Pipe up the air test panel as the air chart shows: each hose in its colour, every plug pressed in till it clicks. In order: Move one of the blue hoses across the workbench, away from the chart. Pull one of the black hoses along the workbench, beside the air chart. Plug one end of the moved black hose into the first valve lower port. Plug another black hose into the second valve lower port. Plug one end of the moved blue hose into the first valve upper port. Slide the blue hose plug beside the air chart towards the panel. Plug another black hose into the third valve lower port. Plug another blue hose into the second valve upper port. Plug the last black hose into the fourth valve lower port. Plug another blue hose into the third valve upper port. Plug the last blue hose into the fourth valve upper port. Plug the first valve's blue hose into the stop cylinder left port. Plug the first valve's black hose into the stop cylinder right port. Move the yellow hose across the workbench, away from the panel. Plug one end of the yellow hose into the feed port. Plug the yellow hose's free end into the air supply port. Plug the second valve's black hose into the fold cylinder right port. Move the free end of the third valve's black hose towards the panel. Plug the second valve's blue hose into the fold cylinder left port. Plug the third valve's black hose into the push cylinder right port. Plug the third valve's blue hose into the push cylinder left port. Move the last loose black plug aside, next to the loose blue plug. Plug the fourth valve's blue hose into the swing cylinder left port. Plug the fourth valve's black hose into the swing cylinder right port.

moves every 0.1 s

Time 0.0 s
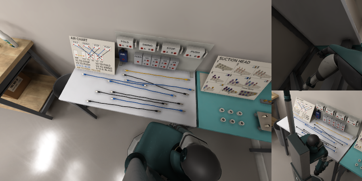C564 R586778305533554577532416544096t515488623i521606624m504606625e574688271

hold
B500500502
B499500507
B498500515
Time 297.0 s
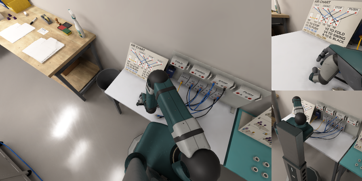C564 R512745349450586514528500596013t517527606i518566608m506543574e531613319

R509509496500502500500
R515504494501503500500
R518501493501504500500
R519501492500504500500t501505500i500495500
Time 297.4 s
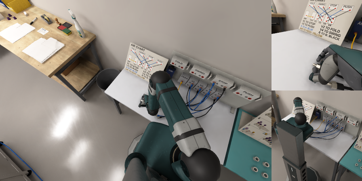C564 R517747347451585517532500595013t517527606i518566608m506543574e534616320

R516501494500503500500
R512501495500502500500
R505500492t500499500i500499499
R499500489499499500500t500500499i501497498m500500499
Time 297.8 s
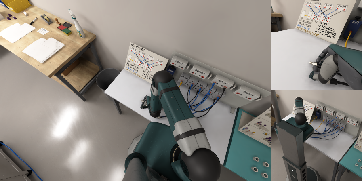C564 R522747344451586518535500594007t518531606i518562608m506543574e536617321

R496501489t500503498i501494497m500500497
R495501490500499500500t500505498i501494498m500500498
R497502493500499500500t500503499i500498499
R499504497t500499501i500503501m500500501
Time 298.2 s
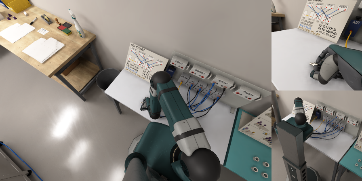C564 R520747341451586517533500594003t518533605i519559606m506543572e535617321

R499507499t500497501i499505501m500500502
R499509499t500501501i500500501
Rt501508497i501493498m500500499
R499507498t501514494i502487494m500500498
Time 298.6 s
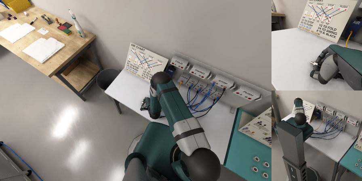C564 R521748342452586517532499595003t518533606i518559607m506543570e535618321

Ri502490495m500500497
Rt501513494i502489495m500500497
Rt501514493i502488494
R498504497m501500497
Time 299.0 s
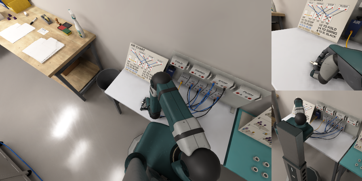C564 R521748342452586517532499595002t518534606i518559607m506544567e535618321

Rt501514492i503487493m501500497
hold
Rm500501498
hold
